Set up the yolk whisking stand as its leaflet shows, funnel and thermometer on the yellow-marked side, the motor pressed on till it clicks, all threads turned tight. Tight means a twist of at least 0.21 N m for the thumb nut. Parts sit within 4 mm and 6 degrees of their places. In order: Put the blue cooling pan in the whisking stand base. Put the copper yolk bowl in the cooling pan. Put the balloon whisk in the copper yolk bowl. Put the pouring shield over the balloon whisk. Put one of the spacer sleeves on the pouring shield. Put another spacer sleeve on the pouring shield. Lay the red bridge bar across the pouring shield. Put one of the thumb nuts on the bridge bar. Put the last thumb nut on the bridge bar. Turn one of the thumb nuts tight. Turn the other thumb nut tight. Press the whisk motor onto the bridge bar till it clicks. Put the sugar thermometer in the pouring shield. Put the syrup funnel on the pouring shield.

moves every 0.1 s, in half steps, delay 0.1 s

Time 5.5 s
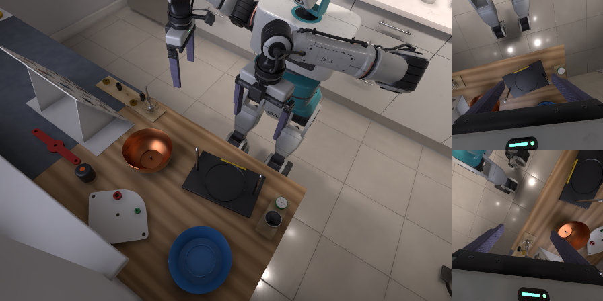C558 R477652425500600500474500403128e457599496 L534645364504600497574495433127e606588364

L473566421484556491460e466530497
L473564419484556493460
L471564419482556493460
L469564419480556495477
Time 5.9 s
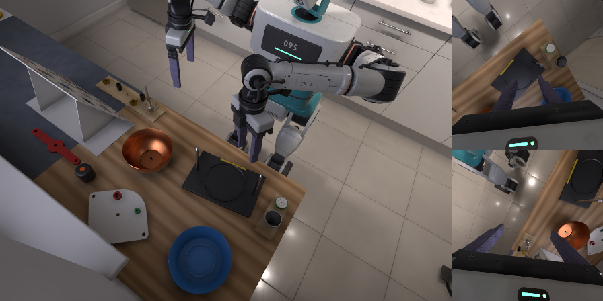C558 R477652425500600500475500403128e457599496 L528659347508598484540482410046e599596363

L467564419480556497500
L469564419480556499500e500532486
L467564419480556503500e507534482
L465562419480556505500e513536480
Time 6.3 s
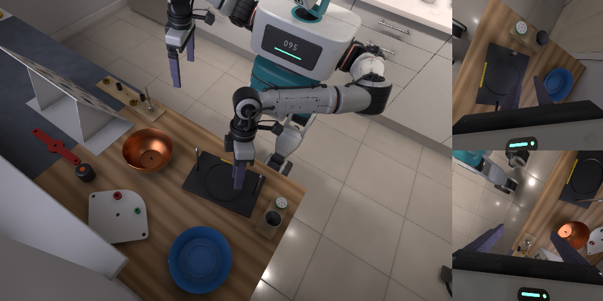C558 R477652425500600500475500403128e457599496 L521675327499594467495467406034e596606360

L465562423480556505500e515540479
L466558427482554507500e519542479
L470550437484546509500e519538481
L476538451488536508500
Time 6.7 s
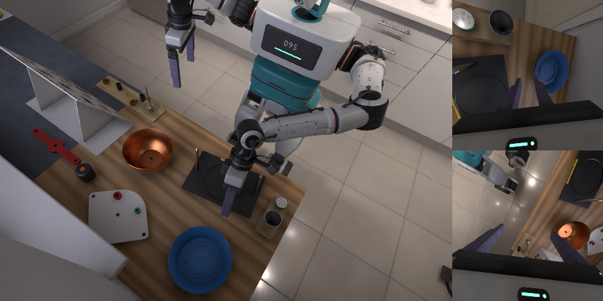C558 R477652425500600500474500403128e457599496 L515687313484590460465457417034e598613357

L483524467492524506500
L487514478494516504500
L494506490
hold
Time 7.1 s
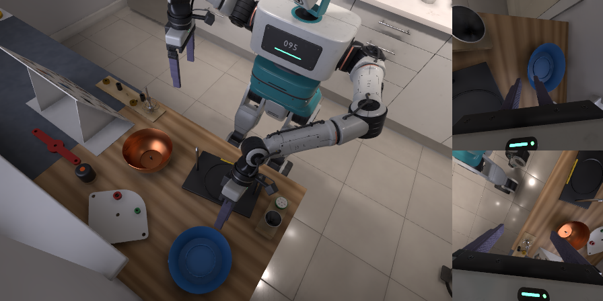C558 R477652425500600500475500403128e457599496 L512692307474587459453451427034e600619354

hold
L500500500
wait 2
L494524488
L487548474
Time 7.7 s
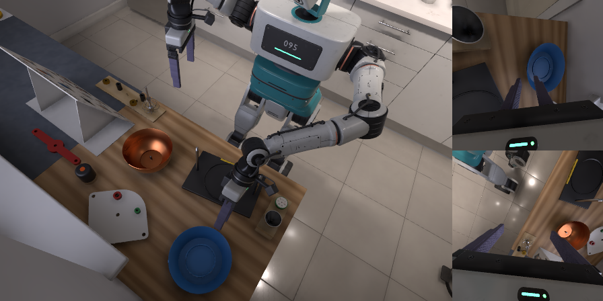C558 R477651425500600500475500403128e457599496 L511693306474587458453451427034e600620355

L485560470
L483554475
L487542480
L489530484
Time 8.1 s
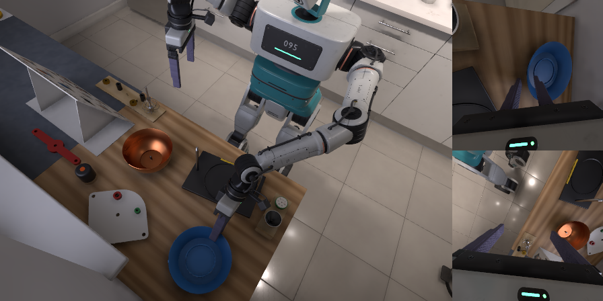C558 R477652425500600500475500403128e457599496 L508704301474587459453451426034e594628356

L496516492
L498504498
hold
hold
L500500500500500500466
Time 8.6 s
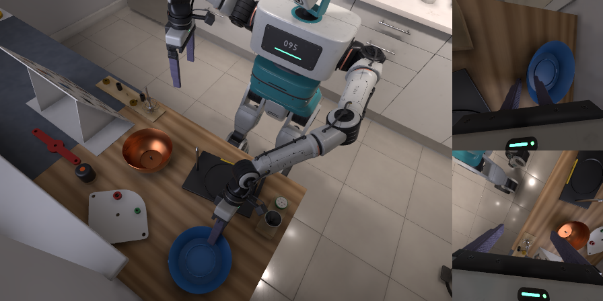C558 R477652425500600500475500403128e457599496 L507707299474587459453451427034e592632358

L500500500
hold
hold
hold
hold
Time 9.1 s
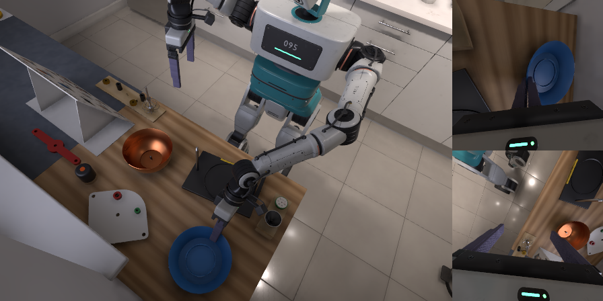C558 R477652425500600500475500403128e457599496 L507707299474587459453451427004e592632358

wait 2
L502474504
L506446512500502500500e524460489
L519424527500506502500e545440478
L530422545500512502500e563434476
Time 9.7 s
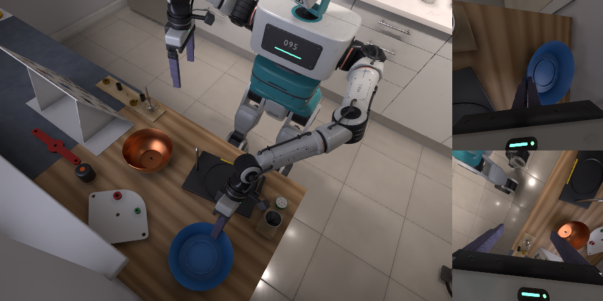C558 R477651425500600500475500403128e457598496 L508699301473587459452451427004e594628357

L538428557500514500500e571436482
R500498500 L540430563502516498500
L542434567502520498500
L542436569500524500500
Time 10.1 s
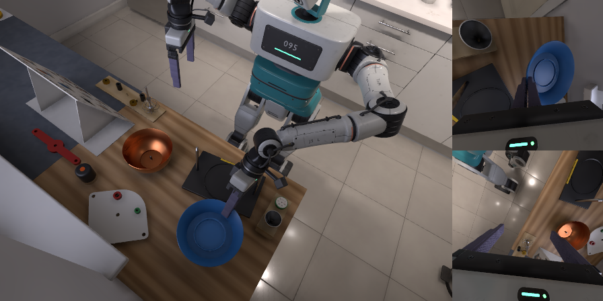C558 R477652425500600500475500403128e457599496 L516684314469587462444451433004e609614353

L542438571500524500500
L540438571502526500500
L535440575502528500500e556468506
L531446581500528500500
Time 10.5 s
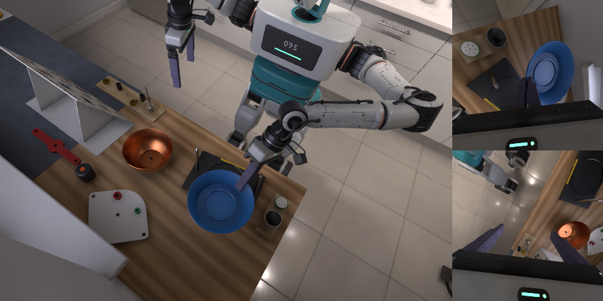C558 R477652425500600500475500403128e457599496 L525671329462587469433451445004e624607352

L529458587500530498500
L527468587500530498500
L525478575500528500500
L520482559502522500500e528492505
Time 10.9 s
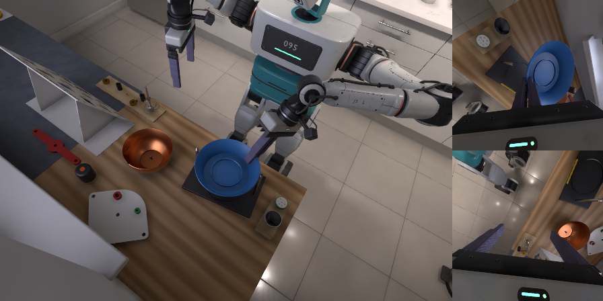C558 R477652425500600500475500403128e457599496 L531662348456587477422451461004e634602353

L513488542502516500500
L507492526500510500500
L502496512
hold
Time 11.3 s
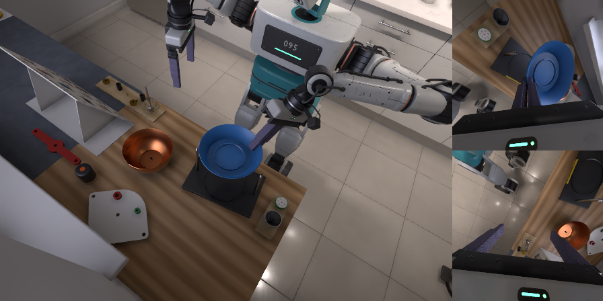C558 R477652425500600500475500403128e457599496 L534660356454587482418451469004e638601354

L500500500
L500500500500500502500
hold
hold
L500530498
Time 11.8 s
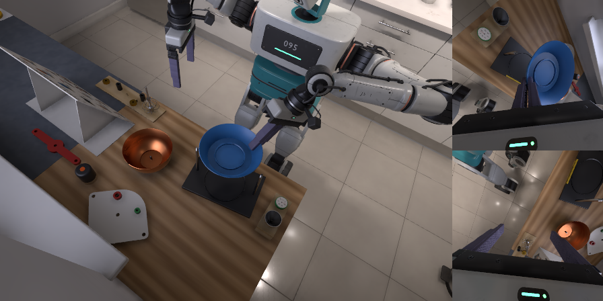C558 R477652425500600500475500403128e457599496 L534660356454587483419451469004e639601354

L500562498498500500500
L500584498
L500592500e492532488
L500596502e490534488
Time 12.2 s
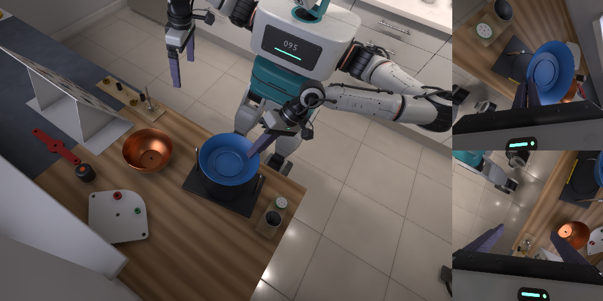C558 R477652425500600500475500403128e457599496 L534674355454587482419451469004e638606352

L500594502e488540488
L500588500e486538490
L500576500e486536492
L500554500
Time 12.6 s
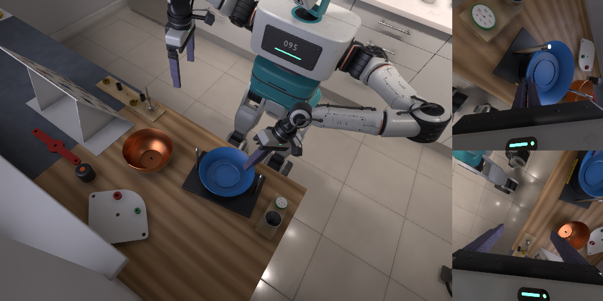C558 R477652425500600500474500403128e457599496 L533694356454587482419451469004e635614350

L500538500
L500526500
L502520500
L502510500
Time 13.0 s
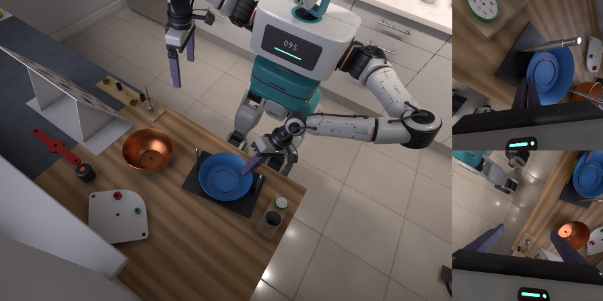C558 R477652425500600500475500403128e457599496 L533702356454587482419451469004e633619349

hold
L500502500
hold
L500502500500500500530
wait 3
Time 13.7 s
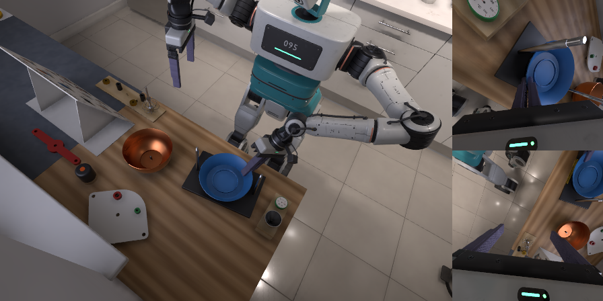C558 R477652425500600500475500403128e457599496 L534703356454587482419450469006e633620349

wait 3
L500500500
hold
hold
R489518480496504502460 L512478504
